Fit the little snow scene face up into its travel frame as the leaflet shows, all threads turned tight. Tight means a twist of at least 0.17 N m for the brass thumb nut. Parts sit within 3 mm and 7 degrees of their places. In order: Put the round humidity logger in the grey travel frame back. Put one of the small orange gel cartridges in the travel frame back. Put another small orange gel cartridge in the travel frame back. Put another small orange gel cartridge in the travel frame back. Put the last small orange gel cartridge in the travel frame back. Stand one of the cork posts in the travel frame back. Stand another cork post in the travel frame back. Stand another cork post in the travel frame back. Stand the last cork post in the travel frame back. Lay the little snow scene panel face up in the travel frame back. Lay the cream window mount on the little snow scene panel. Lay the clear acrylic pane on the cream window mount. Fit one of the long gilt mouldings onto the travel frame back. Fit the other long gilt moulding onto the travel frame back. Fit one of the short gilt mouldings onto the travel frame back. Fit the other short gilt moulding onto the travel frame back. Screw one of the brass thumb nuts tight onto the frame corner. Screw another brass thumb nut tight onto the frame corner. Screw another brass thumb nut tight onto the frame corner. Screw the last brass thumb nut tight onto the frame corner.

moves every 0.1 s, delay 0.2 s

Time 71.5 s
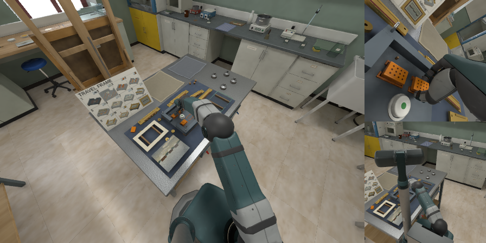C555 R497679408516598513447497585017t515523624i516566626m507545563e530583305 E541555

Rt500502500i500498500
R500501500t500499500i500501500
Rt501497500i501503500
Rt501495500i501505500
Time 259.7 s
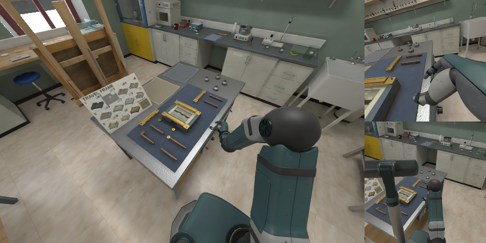C551 R555662377450560563577498564029t515517625i515577626m506544575e558552291 E536551

hold
B504500500
B511500500
B520500500
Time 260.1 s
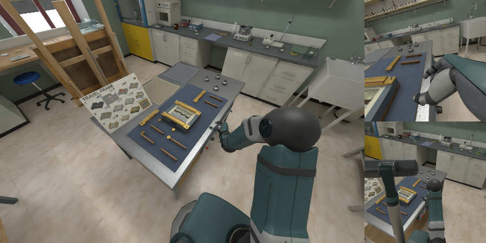C551 R555662378450560563577498564029t515517625i515577626m506544575e558552291 E536551

B528500501
R501500500 B536500502
B543500502
B549500502
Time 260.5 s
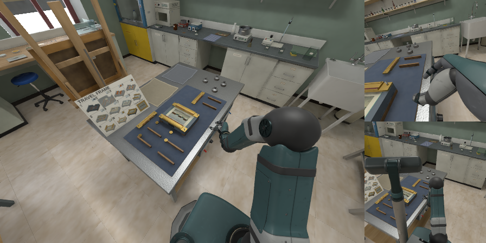C551 R555662377450560563577498564029t515517625i515577626m506544575e557552289 E536551

B555500502
B560500502
B564500502
B567500503
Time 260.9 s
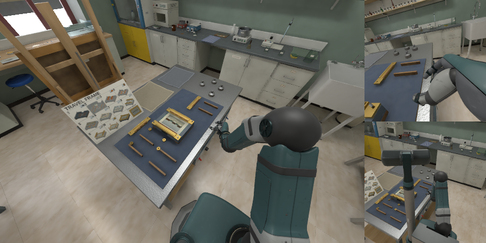C551 R555662377450560563577498564029t515517625i515577626m506544575e556552288 E536551

B570500503
B572500503
B573500503
B571500503
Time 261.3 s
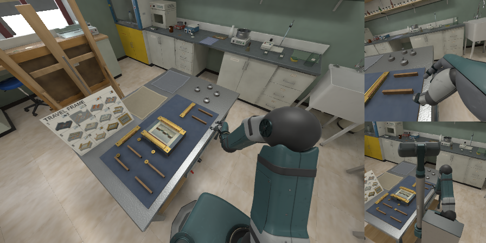C551 R555662377450560563577498564029t515517625i515577626m506544575e558552291 E536551

B570500502
R500500499500500500500 B568500502
R500500500 B565500502
B561500503
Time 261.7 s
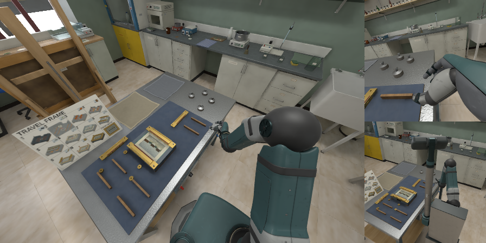C551 R555662377450560562577498564029t515517625i515577626m506544575e558552291 E536551

B556500502
B549500502
B543500502
B536500502
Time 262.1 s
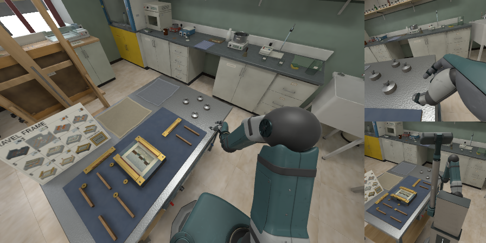C551 R555662377450560562577499564029t515517625i515577626m506544575e558552291 E536551

B529500501
B521500500
B513500500
B505500501
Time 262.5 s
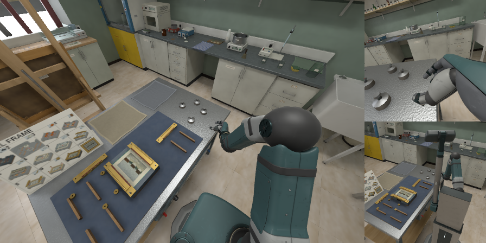C551 R555662377450560562577499564029t515517625i515577626m506544575e558552290 E536551

B500500507
B499500518
B500500532
B500500544
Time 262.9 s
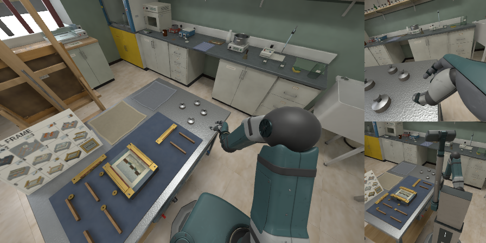C551 R555662377450560562577499564029t515517625i515577626m506544575e559552291 E536551

R499500500 B500500554
B500500563
R499500500 B500500570
B500500574
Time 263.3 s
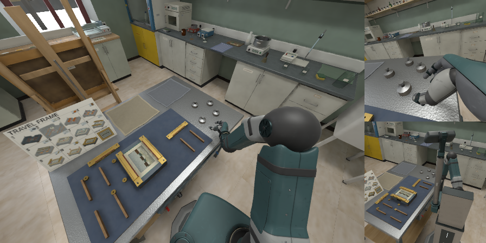C551 R555662377450560562577499564029t515517625i515577626m506544575e558552291 E536551

B500500576
R500500500500500500500 B500500577
B500500575
B500500571
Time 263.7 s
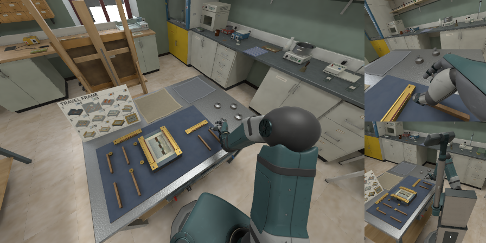C551 R555662377450560562577499564029t515517625i515577626m506544575e560552291 E536551

B500500564
B500500555
B500500545
B500500533
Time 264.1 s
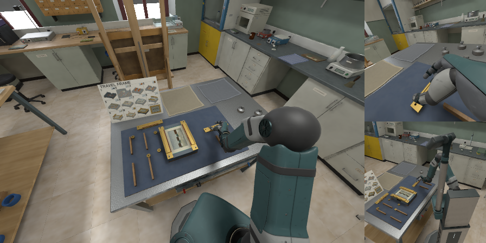C551 R555662377450560562577499564029t515517625i515577626m506544575e559552291 E536551

R501500499 B500500521
hold
R501500500
hold
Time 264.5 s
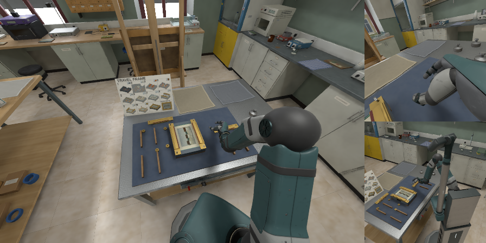C551 R555662377450560562577499564029t515517625i515577626m506544575e558552291 E536551

hold
hold
R508502504496494487500t500497500i500502500
R517504509492488475500
